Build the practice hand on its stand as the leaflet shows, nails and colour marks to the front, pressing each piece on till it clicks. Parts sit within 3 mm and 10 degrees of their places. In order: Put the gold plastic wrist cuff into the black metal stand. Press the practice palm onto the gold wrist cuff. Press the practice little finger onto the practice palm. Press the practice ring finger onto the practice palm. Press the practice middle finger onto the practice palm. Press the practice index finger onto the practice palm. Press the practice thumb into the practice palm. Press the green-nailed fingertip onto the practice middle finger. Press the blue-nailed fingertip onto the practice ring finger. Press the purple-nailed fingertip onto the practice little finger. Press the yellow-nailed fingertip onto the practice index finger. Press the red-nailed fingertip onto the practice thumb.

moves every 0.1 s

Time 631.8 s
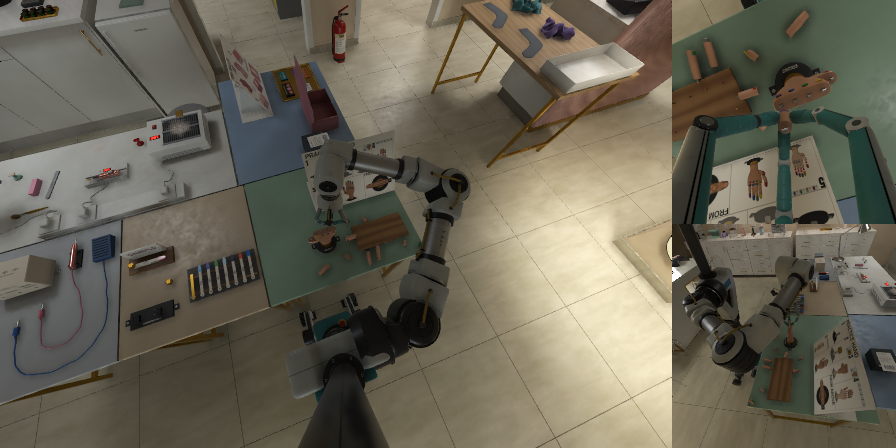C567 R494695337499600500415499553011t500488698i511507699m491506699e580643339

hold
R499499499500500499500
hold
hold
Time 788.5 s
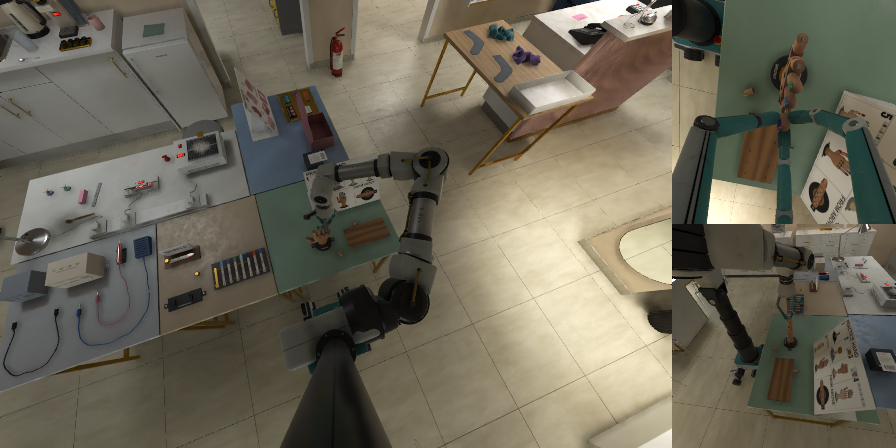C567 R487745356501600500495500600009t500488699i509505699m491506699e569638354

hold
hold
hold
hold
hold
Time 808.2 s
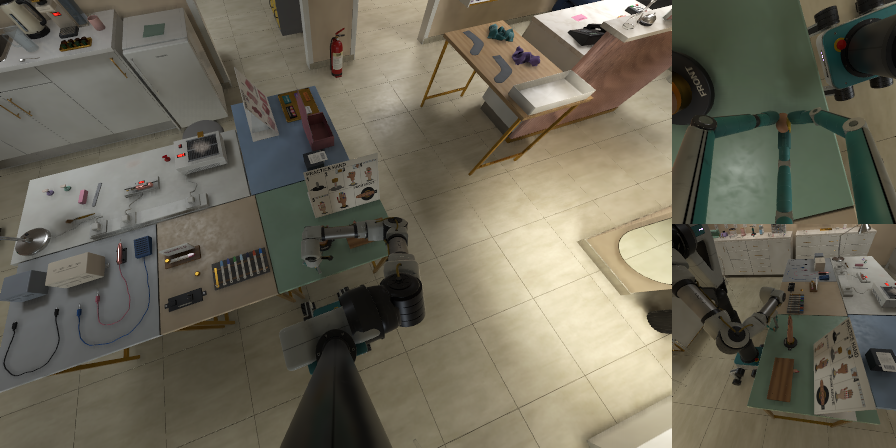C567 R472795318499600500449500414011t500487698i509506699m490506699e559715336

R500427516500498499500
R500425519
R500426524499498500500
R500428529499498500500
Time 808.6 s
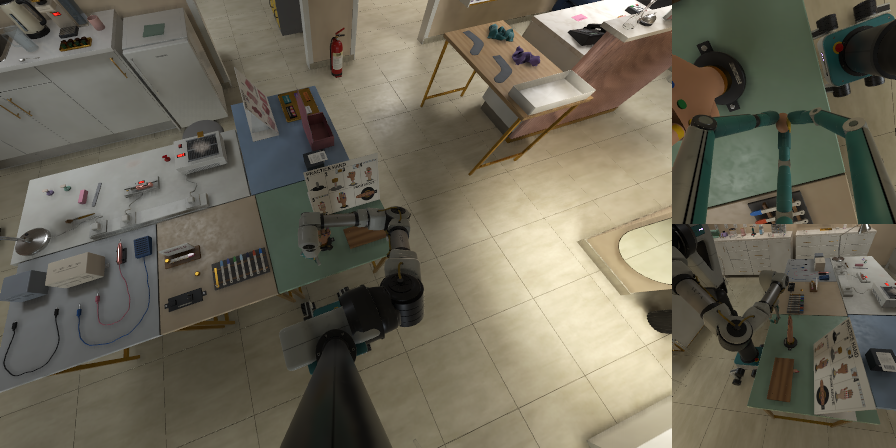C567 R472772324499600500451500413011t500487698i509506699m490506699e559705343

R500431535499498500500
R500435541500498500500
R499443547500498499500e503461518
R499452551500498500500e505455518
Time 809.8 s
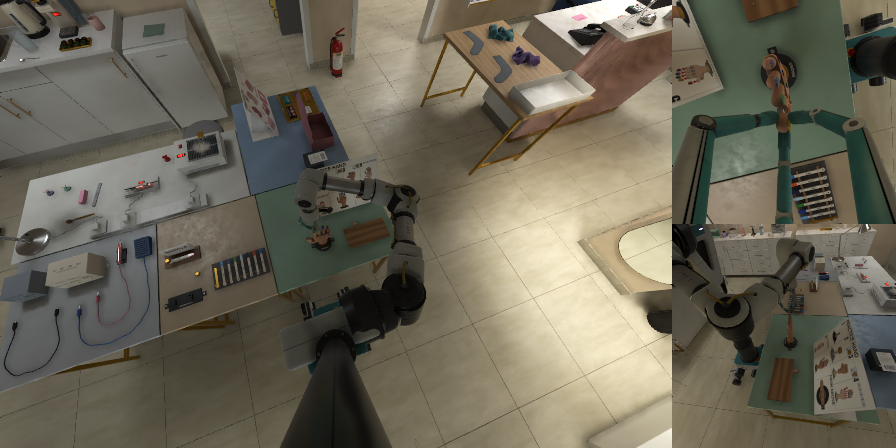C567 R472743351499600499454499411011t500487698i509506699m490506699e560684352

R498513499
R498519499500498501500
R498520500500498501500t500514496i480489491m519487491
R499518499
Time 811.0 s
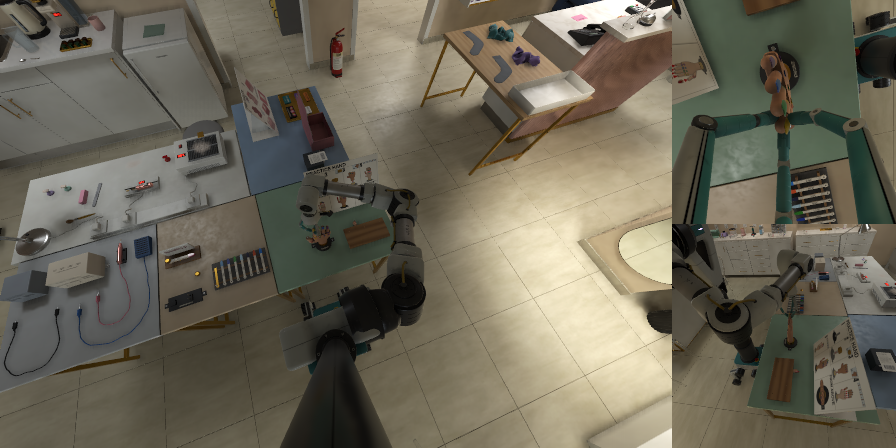C567 R472753352498600500457499410011t500487699i508506699m489506699e561688351

R500511499
R500512499
R500511499t500515495i482488492m520488491
R499508499
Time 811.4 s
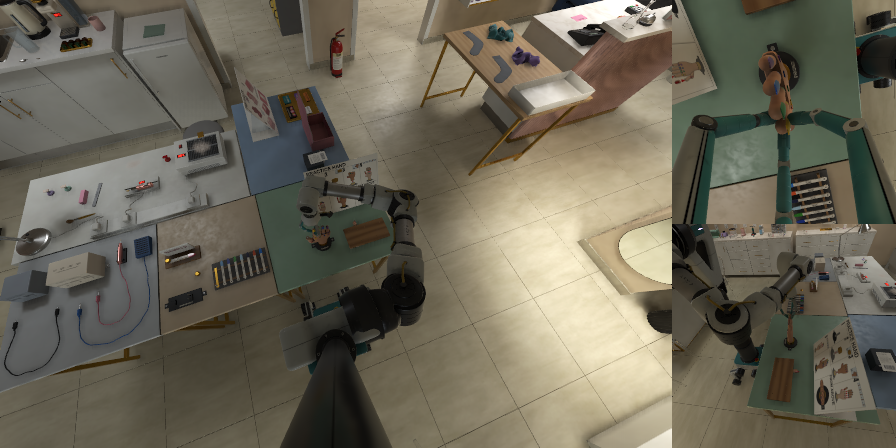C567 R472754352498600500457499410011t500487699i508506699m489506699e561689351

hold
hold
R500504500
R500501500
R500498500
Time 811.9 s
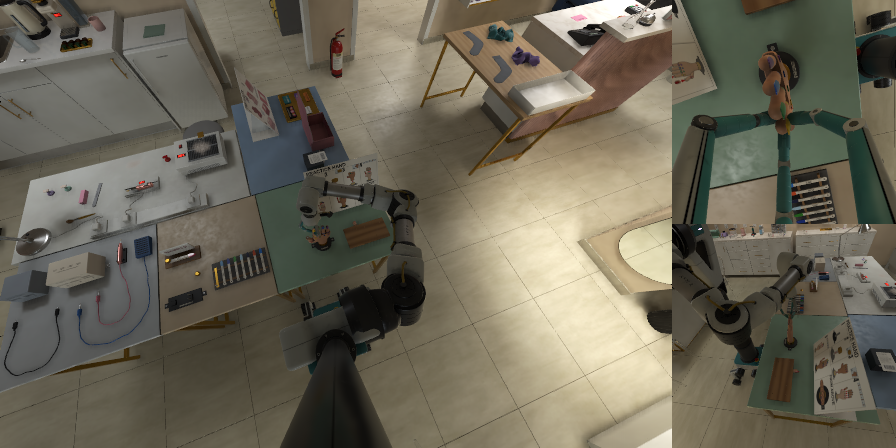C567 R472754352498600500457499410011t500487699i509506698m490506699e561689351

R499496499
hold
R499497499
hold
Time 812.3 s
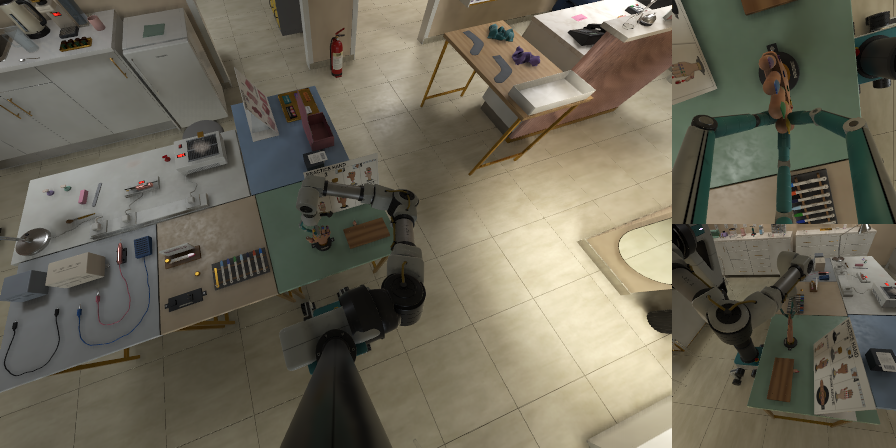C567 R472754351498600499456499410011t500487699i509506699m490506699e561688351

hold
R500499499t500508497i491494496m510494496
R500501499t500499500i499500500m500499500
Ri501500500m499500500
Rt500499500i501500500m499500500
Rt500498500i501501500m499501500
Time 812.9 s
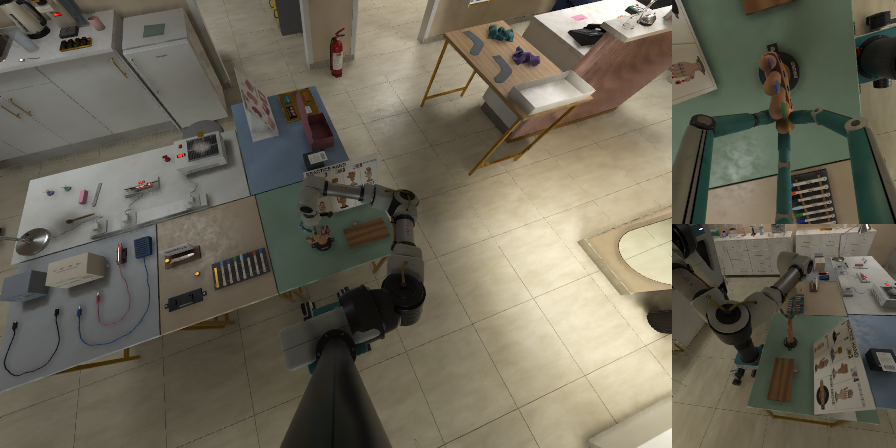C567 R472754351498600500456499410016t500485699i511507699m487507699e562688350

R499500499t500497500i502501500m498501500
Rt500495500i507503500m495502500
Rt500497500m496502500
Ri504502500
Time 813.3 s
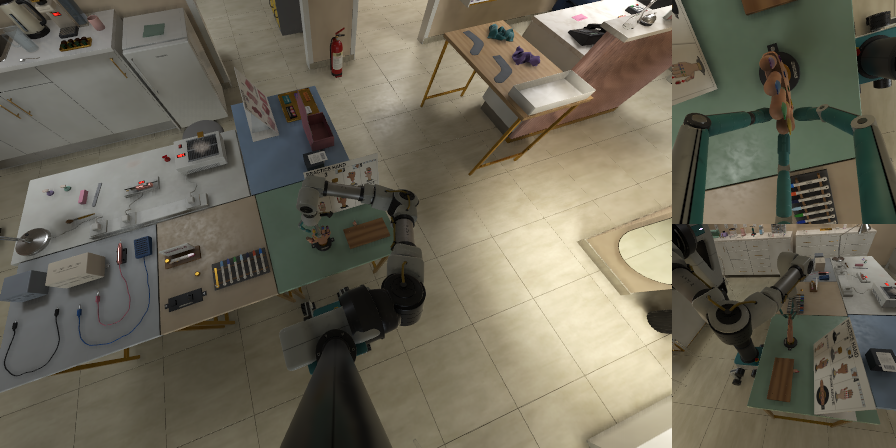C567 R472754351498600500456499410027t500480699i517510699m483510699e562688350

Rm499501500
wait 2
R499493498t500497500i502501500m498501500
R500486498500499500500
R502473500500498500500
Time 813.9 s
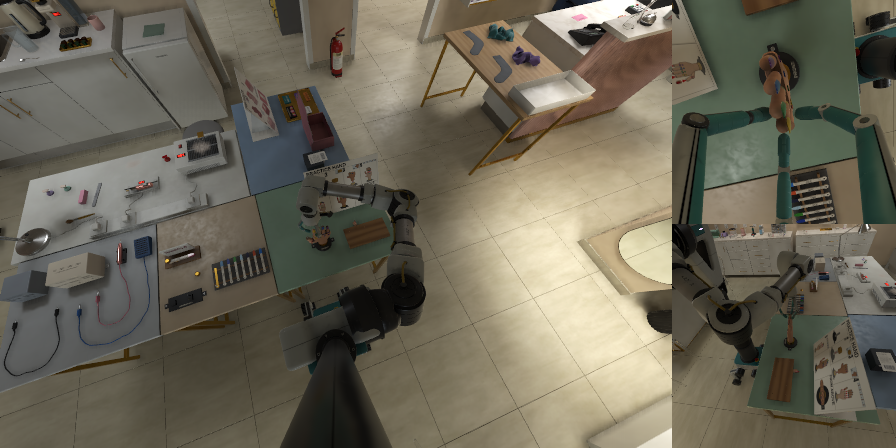C567 R472753351498600500457499410031t500478699i519511699m481511699e561688350

R507464504500495500500
R519463512500490499500
R532470521500485499500
R544489529500481499500
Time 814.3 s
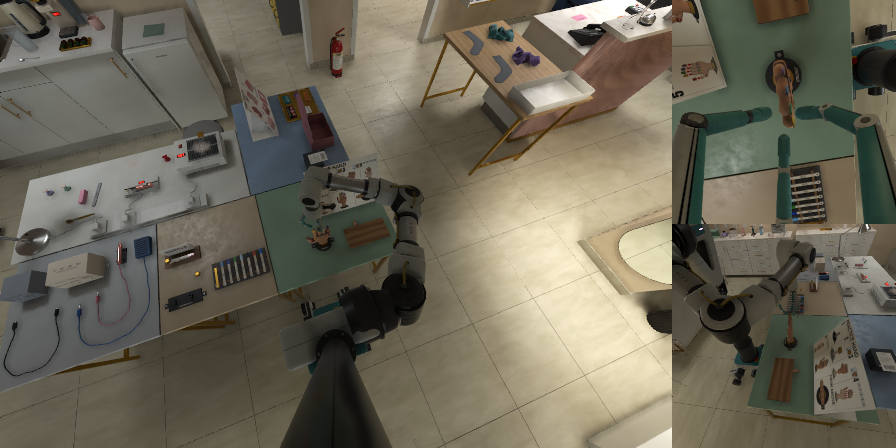C567 R477742354499600500465499406032t500477699i519511699m481511699e566682352

R551510533500479500500
R552529534500477500500
R550541533501477500500
R548549531501477500500
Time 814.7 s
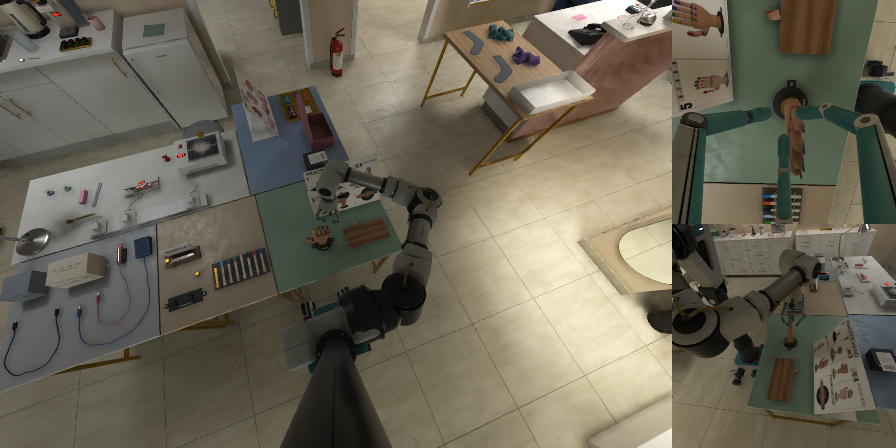C567 R493748365499600499489499401032t500477699i519511699m481511699e580681347

R545553530501477500500
R543556528501477500500
R541557527501477500500
R540560525501477499500
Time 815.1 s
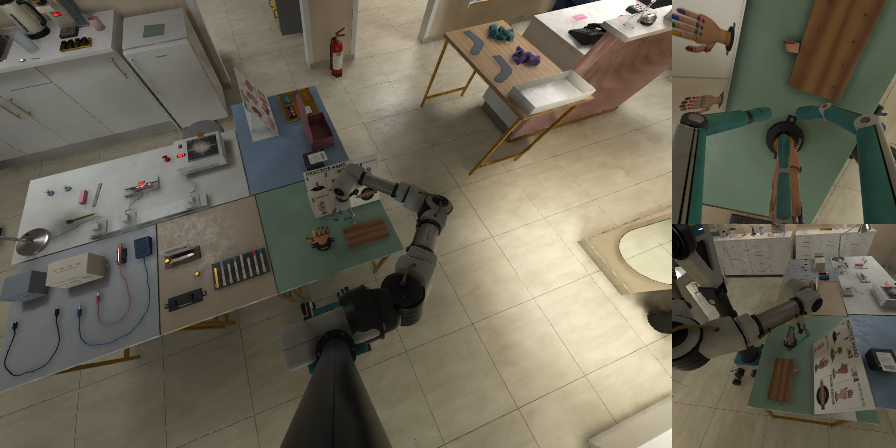C567 R507766375499600499514499401032t500477699i519511699m481511699e589684341

R538561524501477500500
R535563522502477500500
R532561520502478500500
R525552515502481500500
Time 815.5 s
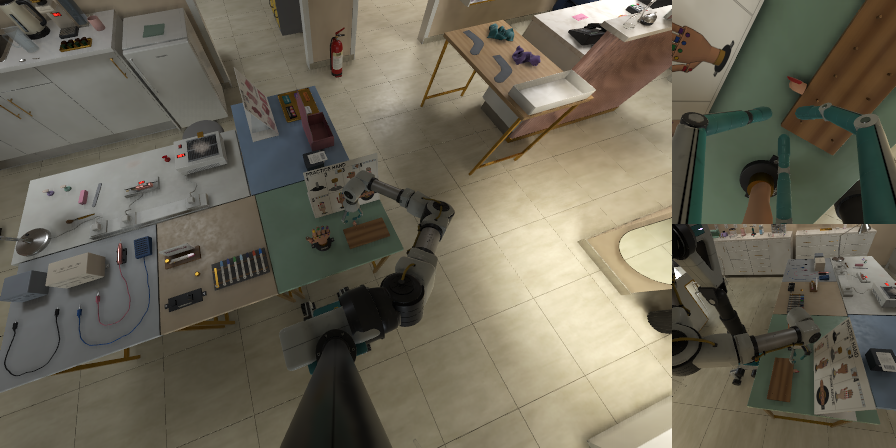C567 R518787383499600499538500408032t500477699i519511699m481511699e591688337

R518539510501486500500
R510523505501492500500
hold
hold
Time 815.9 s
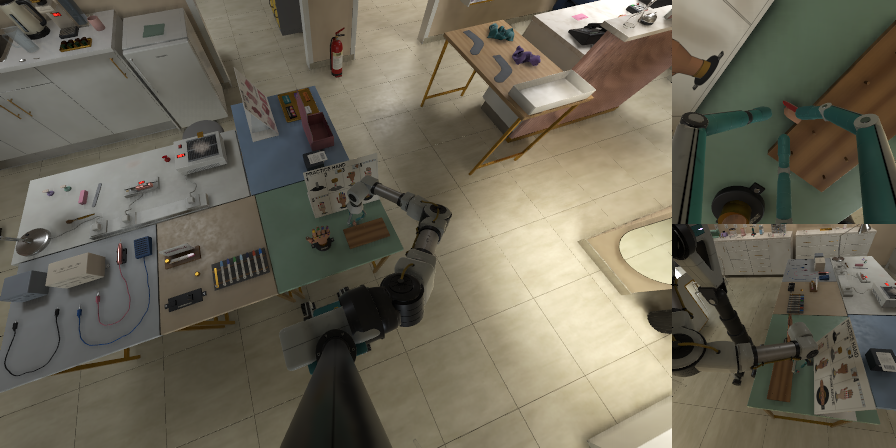C567 R523797386500600500550500413032t500477699i519511699m481511699e590692336

hold
hold
R500504500500502500500
R501511501500503499500
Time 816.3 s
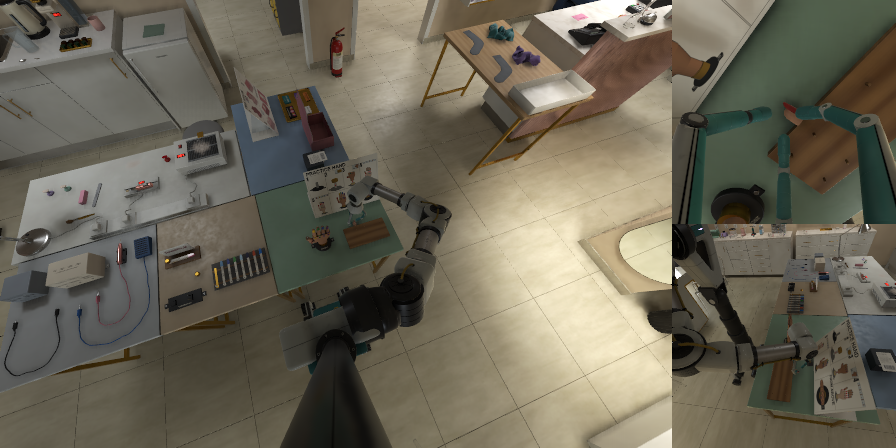C567 R523798386500600500549500413032t500477699i519511699m481511699e590692336

R501518501500504499500
R501521500
R500518499
R500512499
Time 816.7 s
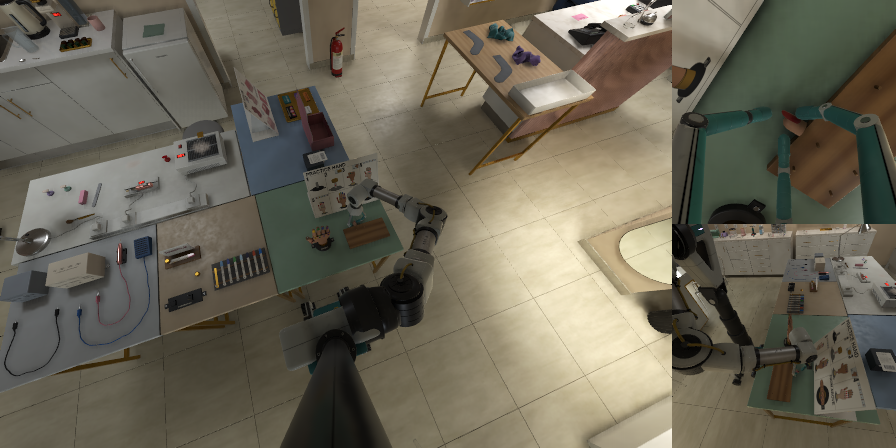C567 R524804387500600500546500411032t500477699i519511699m481511699e588695336

R499506499
hold
hold
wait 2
Ri493496500m507496500
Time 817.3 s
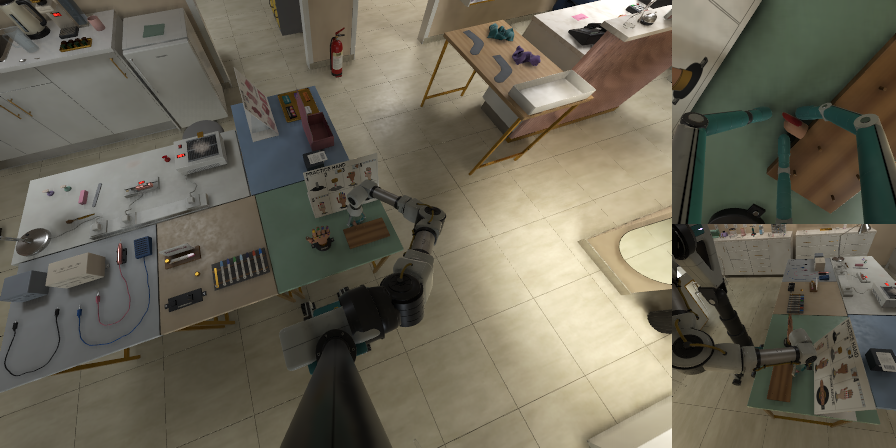C567 R524806387500600500546500411032t500477699i519511699m481511699e587695336

hold
Ri494496500m506496500
Ri494497500m505497500
Ri491497499m508497499
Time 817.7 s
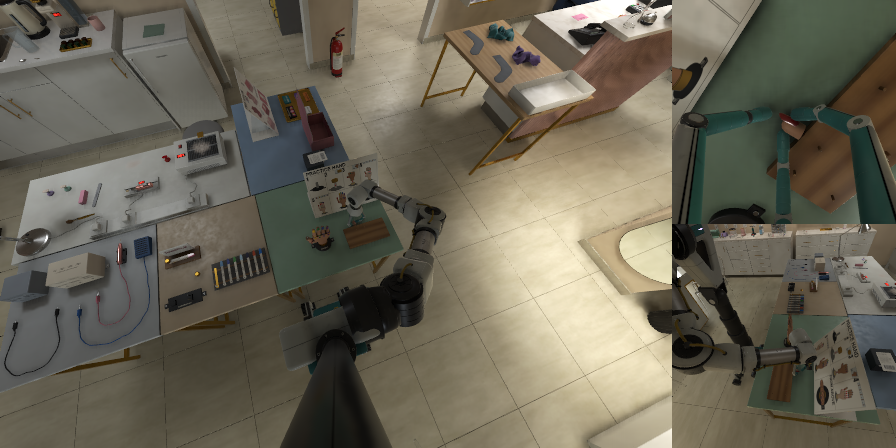C567 R524806387500600500546500411024t500477699i515507700m485507700e587695336

Ri489497498m510498499
Ri488498497m512498498
Ri486498495m513499496
Ri486499496m514500496
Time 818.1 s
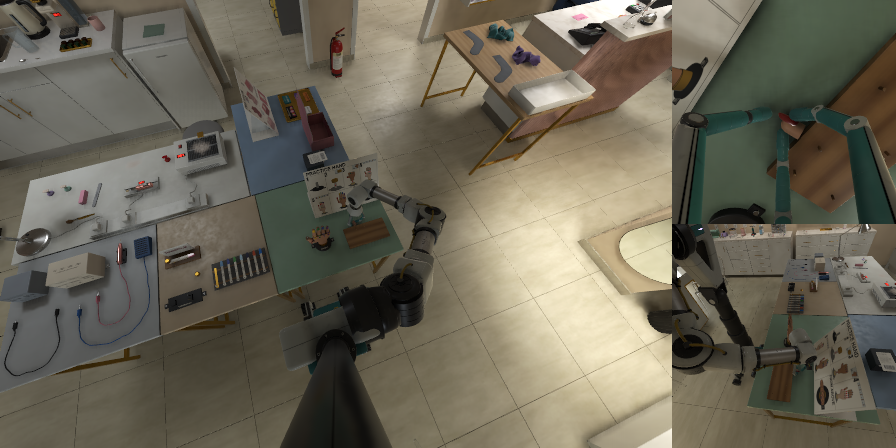C567 R524806387500600500546500411023t500477699i513506701m486506701e587695336

hold
hold
R500495498
R500489495501501500500e507492500
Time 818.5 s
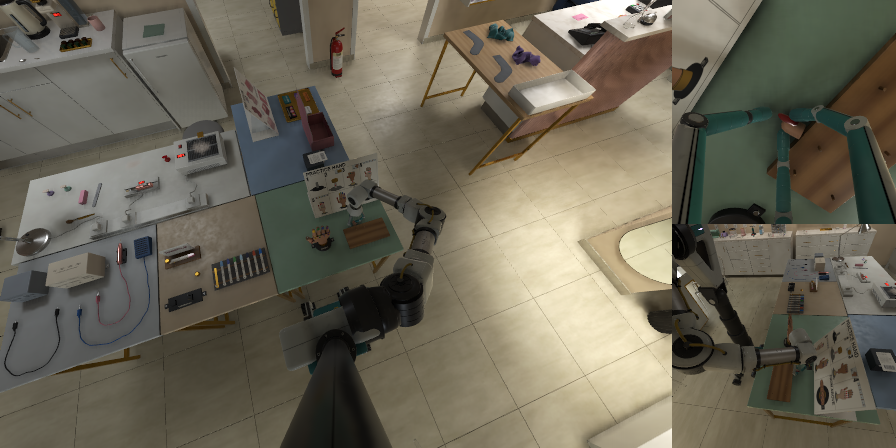C567 R524806387500600500546500411023t500477699i513506701m486507701e587695336

R500480484505505499500
R499472469509509498500
R495470450514513496500
R488472435518517495500
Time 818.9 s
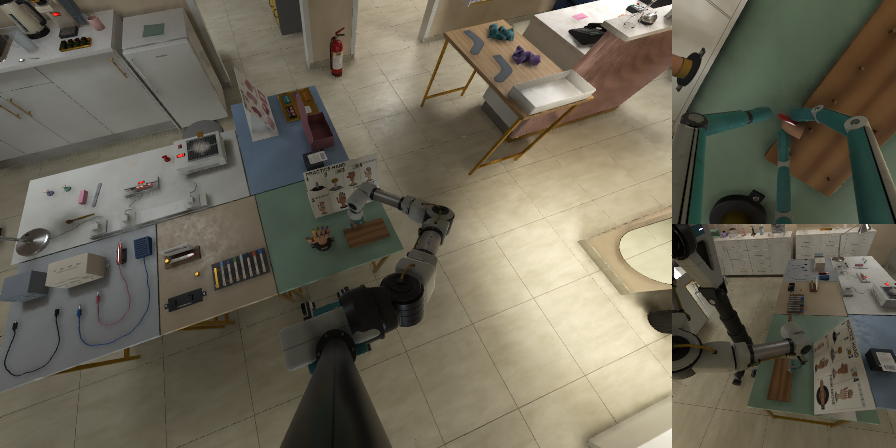C567 R524798380502600508539507408023t500477699i514506701m487507701e594690334

R478479427521519495500
R469485424523520497500
R461490426524520498500
R456494428525520500500
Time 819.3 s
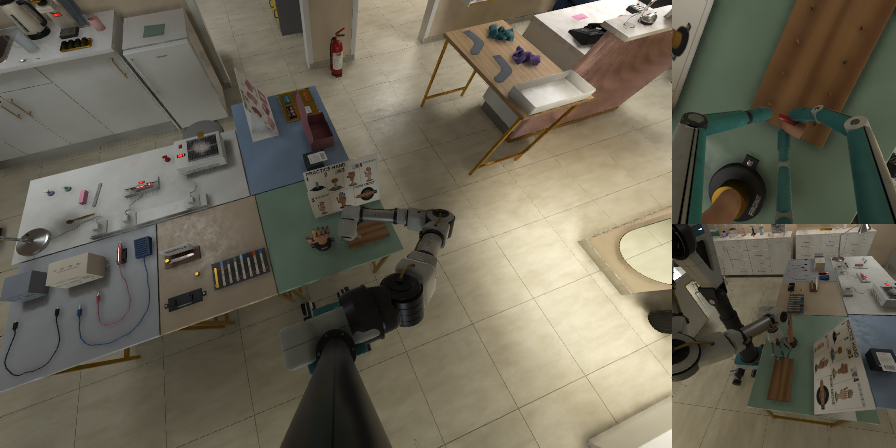C567 R516793358511595530521528406023t500477699i514506701m487508701e592695333

R452498431525520501500e435553504
R448501433526520502500e413549510
R444505436526519503500e386535518
R442508440526518504500e364521518
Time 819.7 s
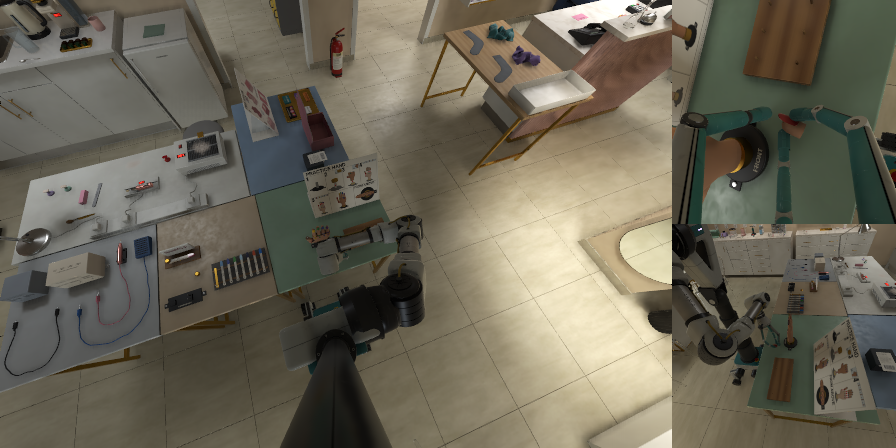C567 R501793338518584552500553415023t500477699i514506701m487508701e567711335

R446509451524515504500e352497518
R451509462522512504500e354482508
R456508472520511504500e366476493
R457511478518510504500e386484475
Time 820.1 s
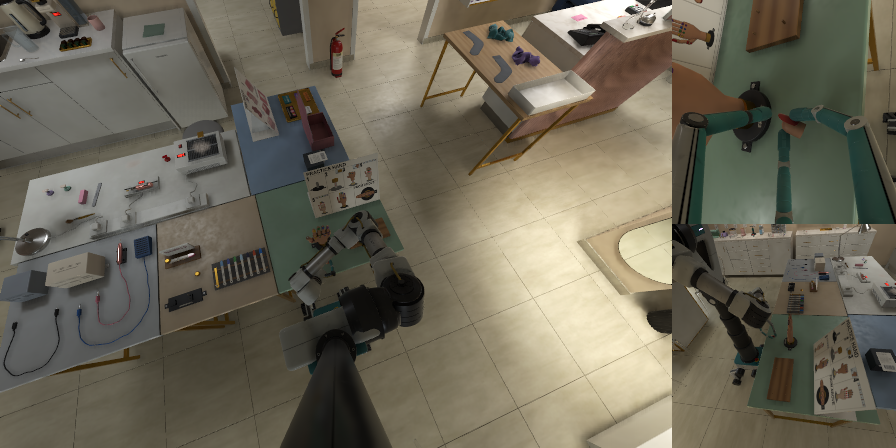C567 R486795325523569569486572432023t500477699i514506701m487508701e521710339

R455515481517510505500e407494462
R463516486513508504500e437502464
R475514492508505503500
R488509496
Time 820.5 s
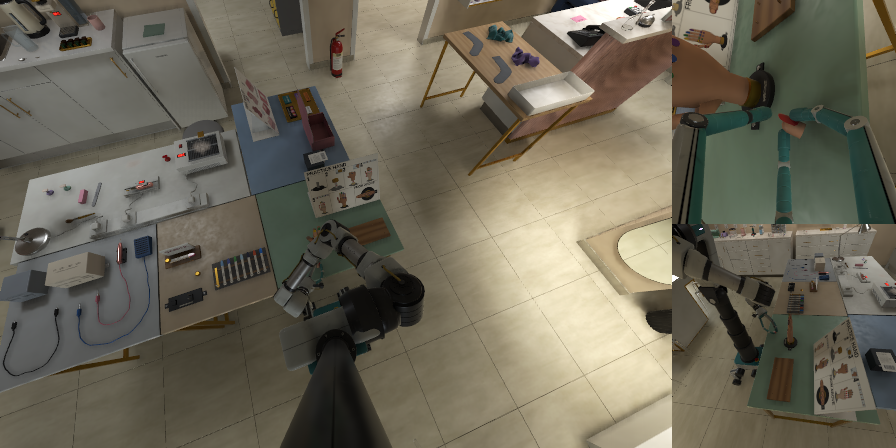C567 R475800321527558577477582447023t500477699i514506701m487508701e498709328

R496505499
hold
hold
hold
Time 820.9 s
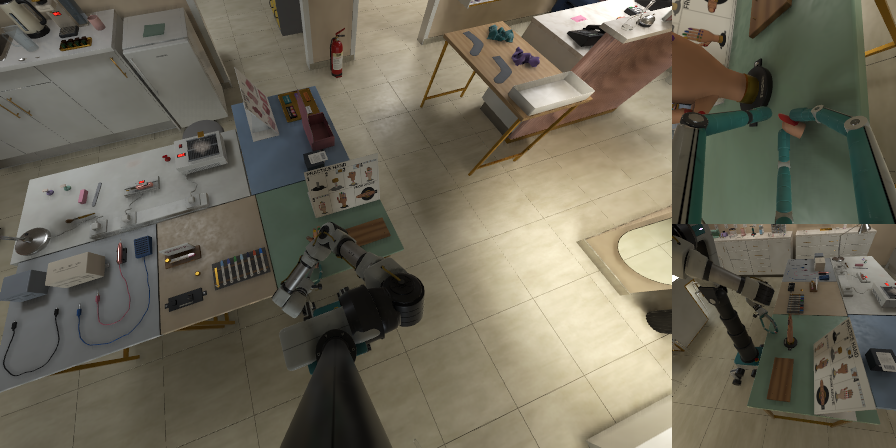C567 R474801321527558577476582447023t500477699i514506701m487508701e496710327

R500500499502501504500
R501501499503502508500
R501503499503503508500
R501505498502502506500
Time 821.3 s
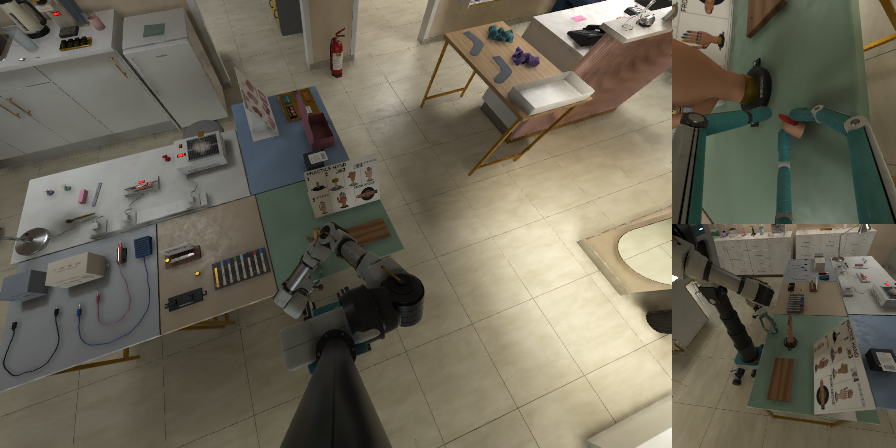C567 R474802321525557578470581450023t500477699i514506701m487508701e497711327

R499504497
R498503494
R497502492
R497502491
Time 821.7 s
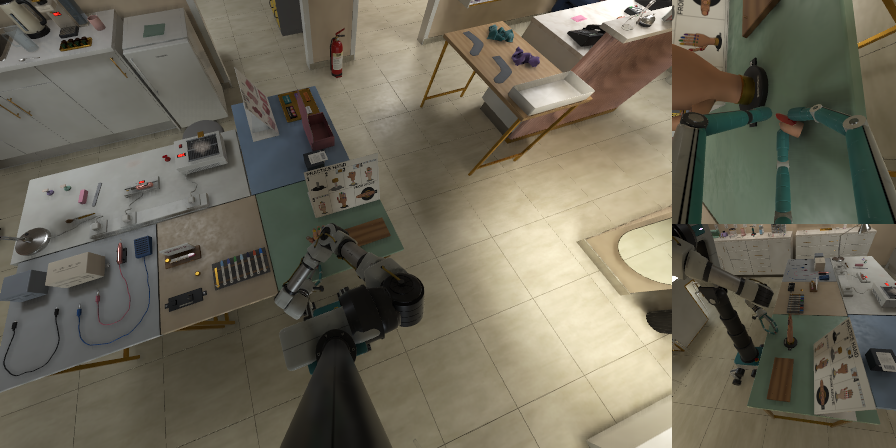C567 R473803320524557578468581451022t500477699i513504700m486506701e497712326

R497502491
R497502491
R497503492
R497502494
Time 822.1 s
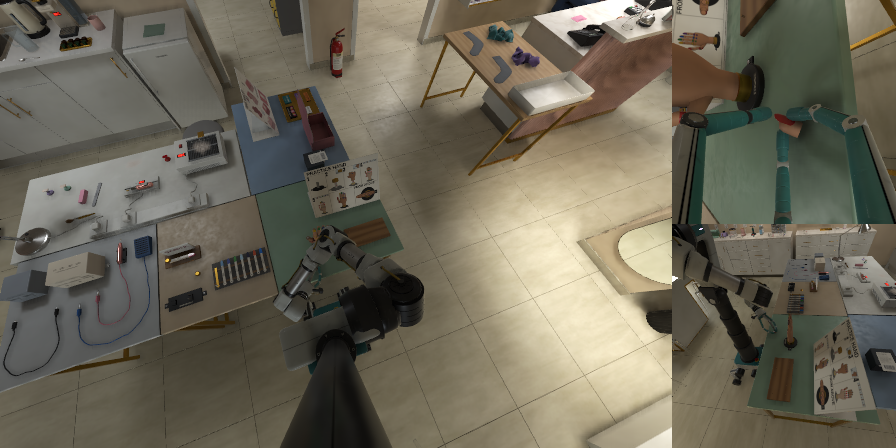C567 R473803318524557578468581451022t500477699i513503700m486506701e496713324

hold
hold
R499501497
hold
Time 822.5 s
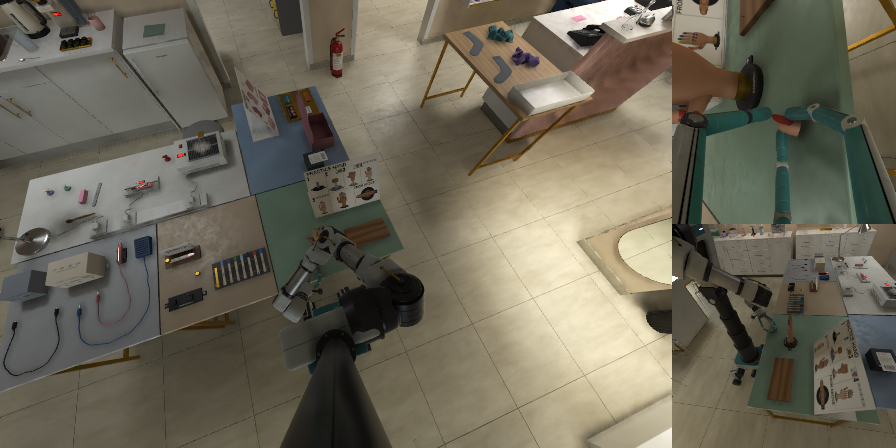C567 R472803318524557578468581451021t500477699i512501699m485505701e496713324

hold
R499502498501501504500
R499503498502503507500
R498503496502503507500e499502497
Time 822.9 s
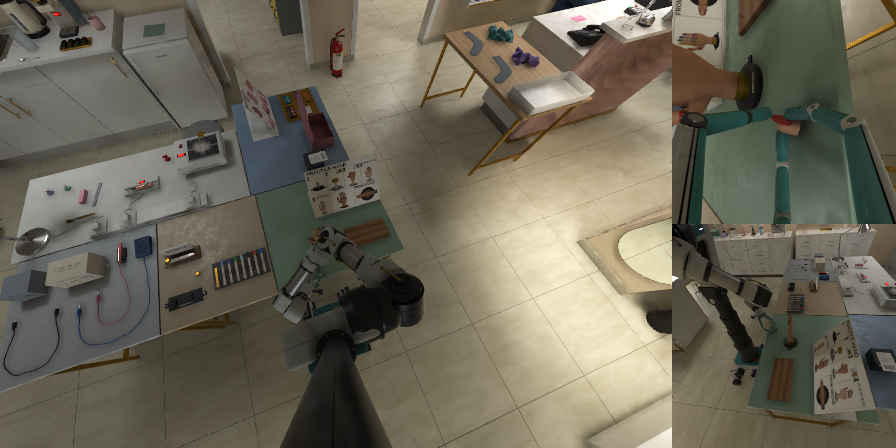C567 R472804317523557579465581452021t500477699i512500699m485505701e496714323

R497503494e496501496
R496504492e494501494
R496504491500500501500e495502494
R497503492
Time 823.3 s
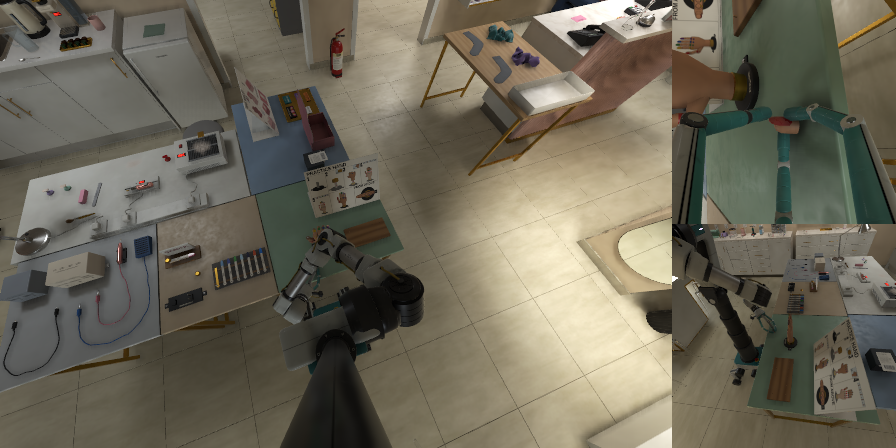C567 R471804316523557579461580454021t500477699i511499699m486507701e495714322

R497503493
Ri500510501m503499498
Ri502513501m505500497
Ri503513501m506501497
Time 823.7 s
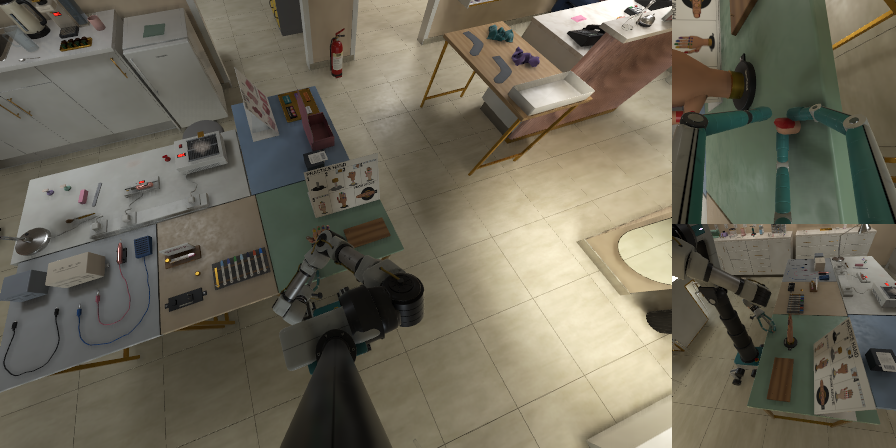C567 R471805314522557579461580454022t500477699i514504699m486506700e494715321

Ri501512501m508502497
Ri500512502m510502498
Ri498511502m511502498
Ri496510502m511501499
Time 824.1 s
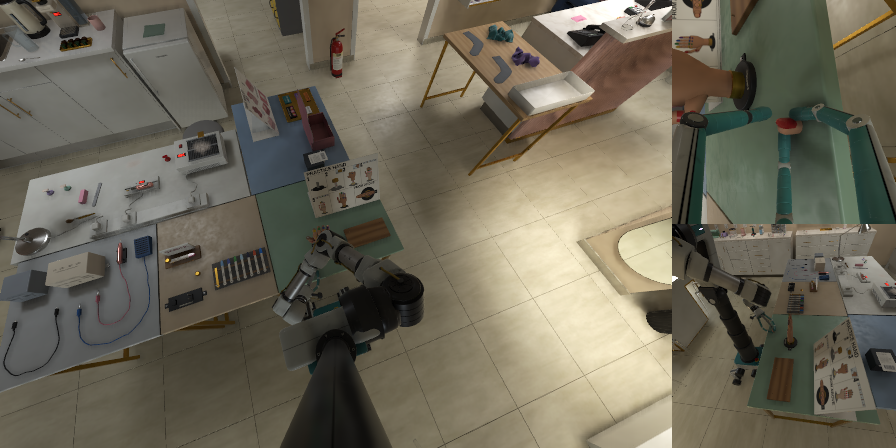C567 R471805314522557579461580454023t500477699i514505699m488508699e494715321

Rm510501500
R500501498i498505501m505501500
R500500498i500500499m500500499
Rt500499500i501501499m499501498
Rt500498500i502502499m499501499
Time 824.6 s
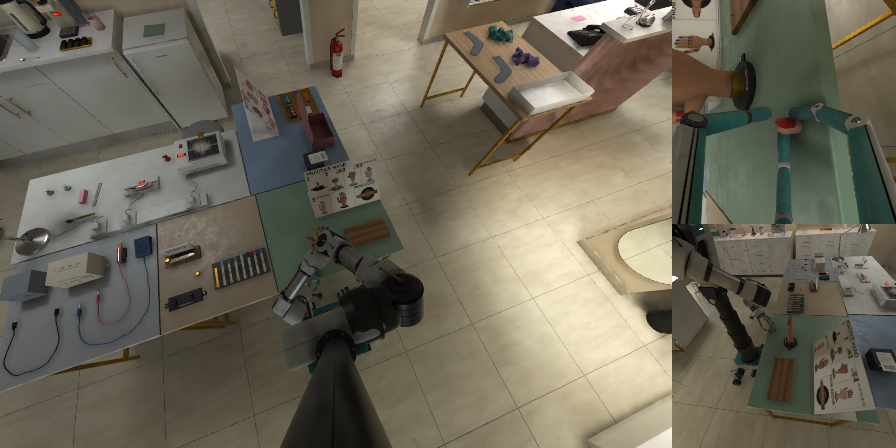C567 R471805314522557579461579454024t500477699i515504700m486507700e494715321

Rt500497500i502503500m499502500
Rt500497500i503503500m498502500
Rt500492500i512510501m489507500
Rt500494500i514512501
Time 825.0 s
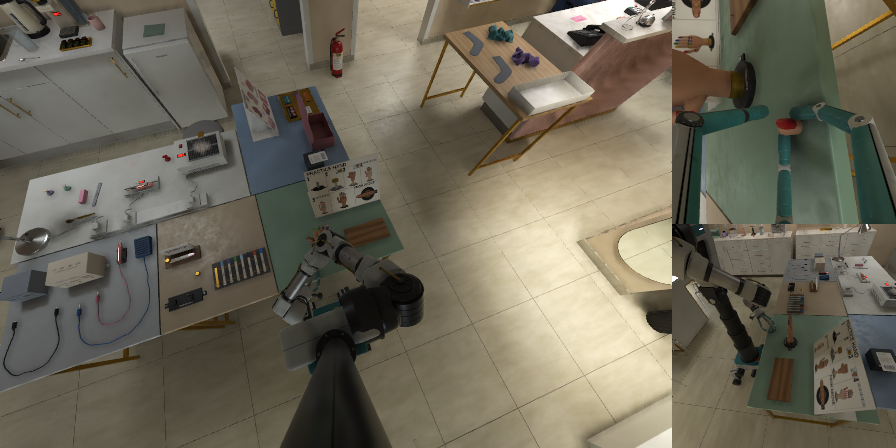C567 R471805314522557579461579454032t500471699i517505698m482511699e494715321

Rt500498500i515514501
R500500499t500503500i508505500m498501500
Ri509506501
Ri511507502
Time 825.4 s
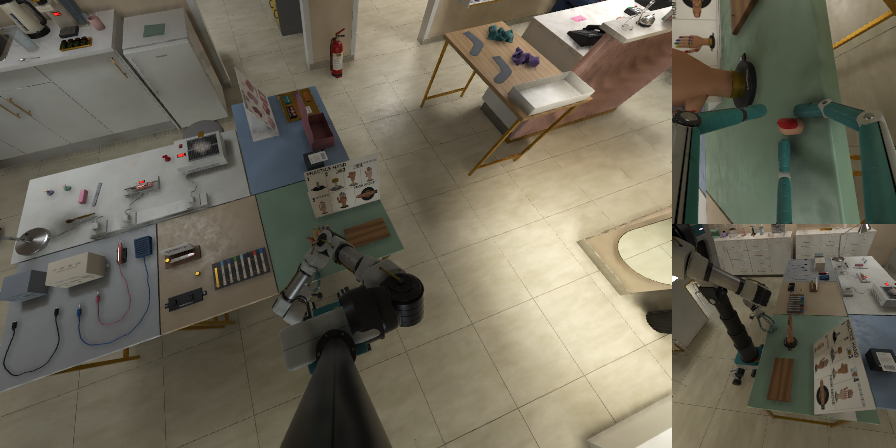C567 R471805314522557579461579453042t500471699i522506696m475515699e494715321

Ri511509503
Ri511511503
Ri510513503
Ri509514502
Ri508515502
Ri508516502
Ri507515502
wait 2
R500498497498499501500
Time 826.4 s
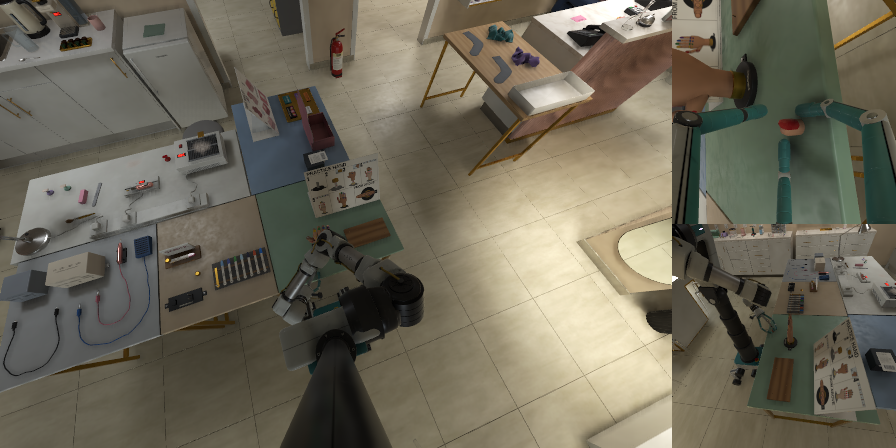C567 R471804314522557579461580454042t500471699i523508696m475515699e494714321

R502494497495498501500
R503487497489496501500
R504480498483495502500i507511502
R503473500475492502500i506504502e527460550
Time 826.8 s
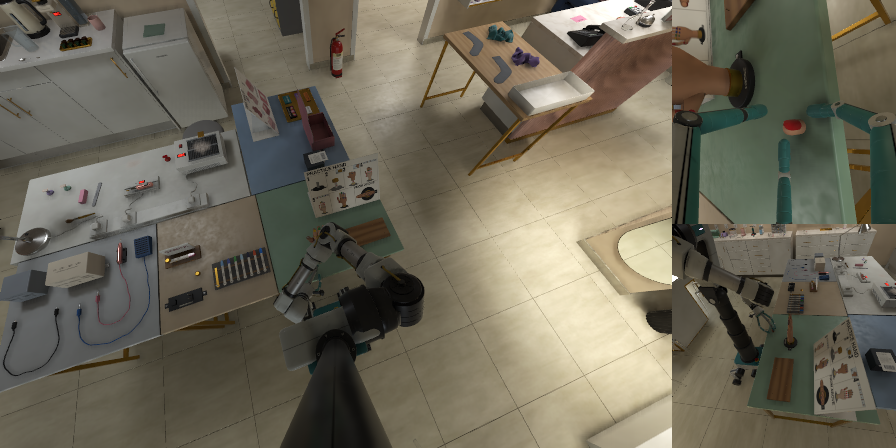C567 R472801313518567572462572442050t500471699i529521698m475515699e497711327

R502469503468489503500i501494501
R500471505463487503500i497493501
R499477506460486503500i495496500
R498486507458485504500i496499500
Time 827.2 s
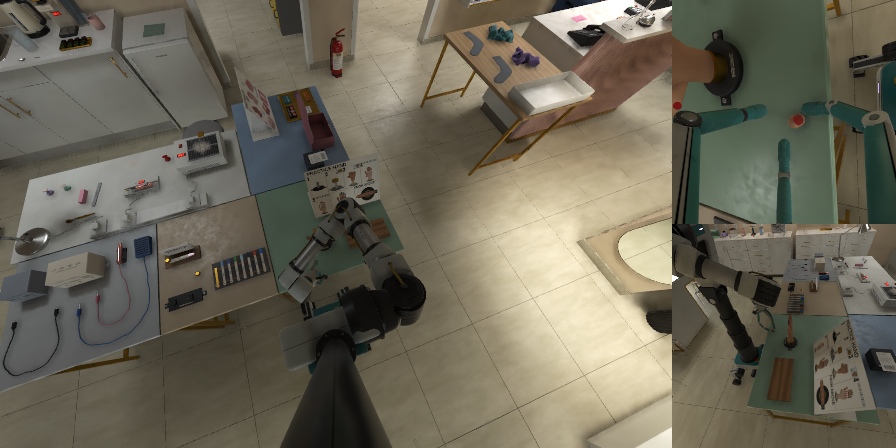C567 R471795313508591541471542414046t500471699i526514699m475515699e512695345

R497493507459485504500
R495498507464487504500
R495500506472490504500e550484512
R495500504482494503500
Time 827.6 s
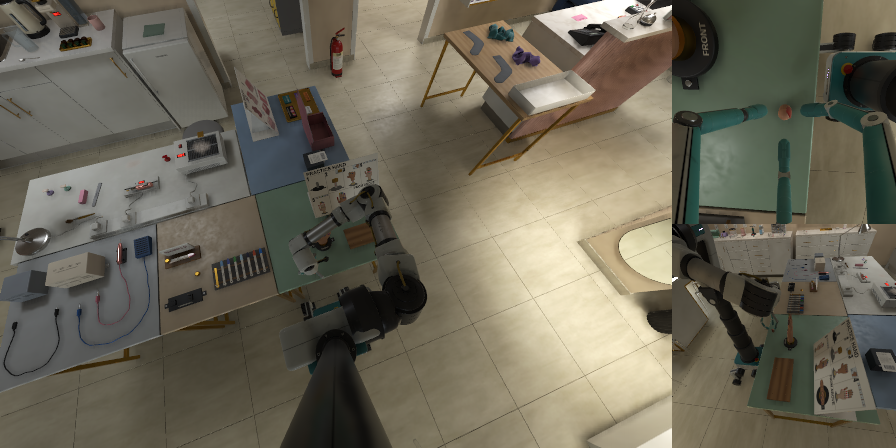C567 R469795312502600505484505401045t500471699i525514699m475515699e533685353

hold
hold
hold
hold
hold
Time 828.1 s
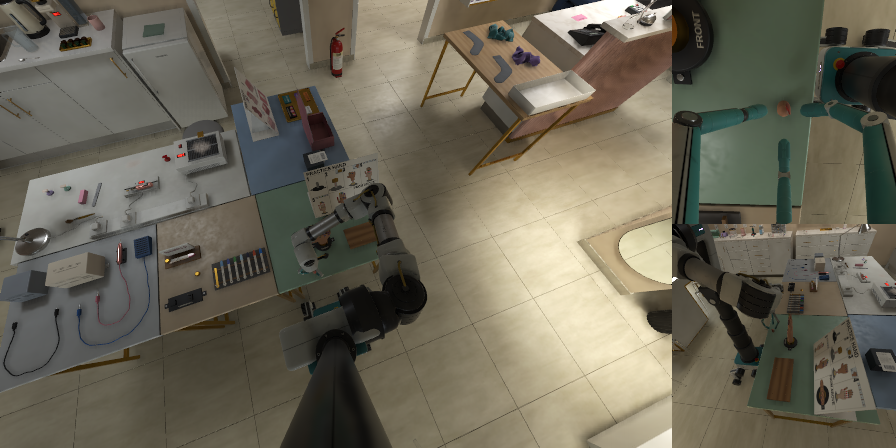C567 R469795312500600500485500401045t500471699i525514699m475515699e537684354

hold
R500500499
hold
R500500500
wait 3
Rt500502500i498500500m502498500
Rt500504500i497498500m504497500
